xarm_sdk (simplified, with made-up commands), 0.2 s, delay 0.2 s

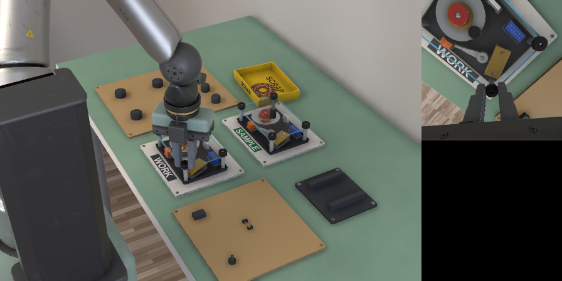R 137 -308 862, 0 0 -100, -68 -74 0, 17. Base. Camera -770 95 1657, 71 -36 -60, -46 -89 -2
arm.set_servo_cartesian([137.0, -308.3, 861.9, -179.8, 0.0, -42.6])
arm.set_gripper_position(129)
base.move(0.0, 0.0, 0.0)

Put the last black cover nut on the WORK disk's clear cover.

arm.set_servo_cartesian([136.5, -308.0, 860.9, -180.0, 0.2, -96.9])
arm.set_gripper_position(76)
